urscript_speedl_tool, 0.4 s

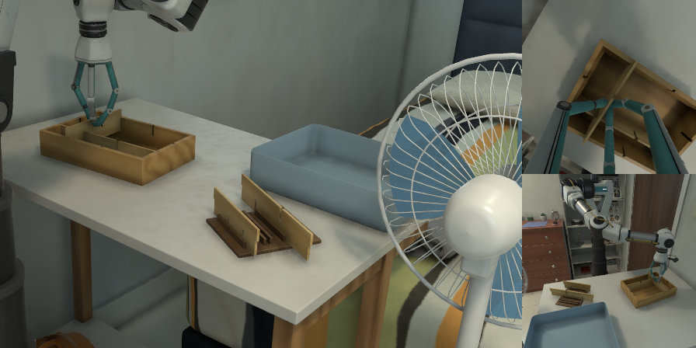R -347 533 1544, 0 100 4, 89 2 -46, 0, tips 0 -9 199, 3 4 199, -5 4 198. Camera 606, 3 38 92, 100 -7 0

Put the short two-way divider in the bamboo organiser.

speedl(in_tool([-0.002, 0.000, 0.031, 0.00, 0.00, 0.00]), a=5)
rq_move(225)
set_thumb([0.000, 0.000, 0.000])
set_index([0.000, 0.000, 0.000])
set_middle([0.000, 0.000, 0.000])
